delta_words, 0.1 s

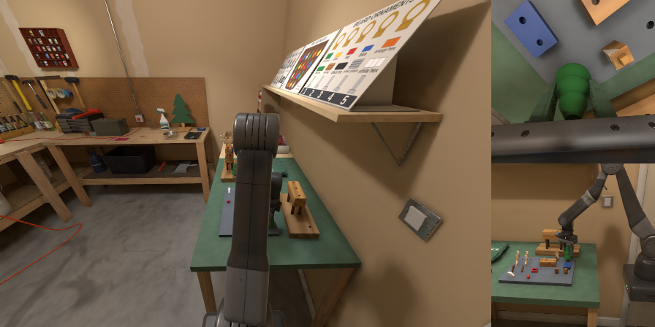R 121 621 585, 0 100 0, 48 0 88, 41. Base. Camera 693, 0 47 88, 100 0 0

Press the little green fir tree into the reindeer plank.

R left 1 down 1 tipaway 0 close 10
